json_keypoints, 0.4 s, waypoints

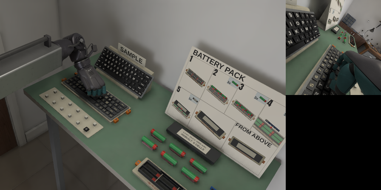R 803 39 6, 7 0 -100, -5 -100 -1, 0, tips 18 35 104, 19 59 104, 7 33 76, -8 29 69, -17 31 61. Base. Camera 216 -597 811, 61 42 -67, 66 -75 12
{"arm": {"points": [795.2, 38.8, 126.1, 803.7, 49.3, 6.4, 802.7, 29.3, 6.3], "thumb": [17.9, 35.1, 104.2], "index": [19.0, 59.4, 104.1], "middle": [6.8, 32.7, 76.0], "ring": [-7.9, 29.0, 68.8], "little": [-16.9, 30.6, 60.9]}, "base": [0.0, 0.0, 0.000]}

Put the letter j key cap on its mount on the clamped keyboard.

{"arm": {"points": [795.6, 38.4, 120.7, 804.1, 48.8, 1.0, 803.1, 28.8, 0.9], "thumb": [17.6, 36.2, 102.1], "index": [18.8, 55.6, 102.2], "middle": [6.7, 32.7, 76.5], "ring": [-8.1, 28.8, 67.6], "little": [-16.3, 30.8, 61.6]}, "base": [-0.1, 0.0, 0.000]}
